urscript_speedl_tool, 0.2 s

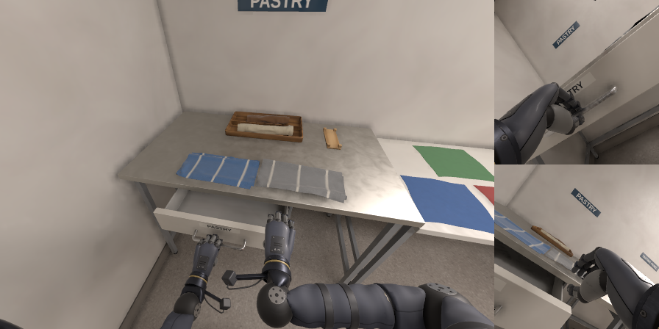R 77 521 320, 12 72 68, 12 -69 71, 24, tips 15 27 124, 21 66 125, 4 67 125, -13 67 121, -28 68 110. L -107 694 357, 15 64 75, -14 77 -62, 4, tips 15 -37 124, 21 -55 126, 4 -55 126, -13 -57 122, -28 -52 109. Base. Head 11 40. Camera 1450, 0 64 76, 100 0 0

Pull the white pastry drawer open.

speedl(in_tool([0.000, 0.000, 0.000, 0.00, 0.00, 0.00]), a=5) # right
rq_move(189) # right
set_thumb([0.000, 0.000, 0.000]) # right
set_index([0.000, 0.000, 0.000]) # right
set_middle([0.000, 0.000, 0.000]) # right
set_ring([0.000, 0.000, 0.000]) # right
set_little([0.000, 0.000, 0.000]) # right
speedl(in_tool([0.000, 0.054, -0.064, 0.00, 0.01, 0.03]), a=5) # left
rq_move(255) # left
set_thumb([0.000, 0.000, 0.000]) # left
set_index([0.000, 0.000, 0.000]) # left
set_middle([0.000, 0.000, 0.000]) # left
set_ring([0.000, 0.000, 0.000]) # left
set_little([0.000, 0.000, 0.000]) # left
set_base([0.000, 0.000, 0.00])
set_head([0.00, 0.00])
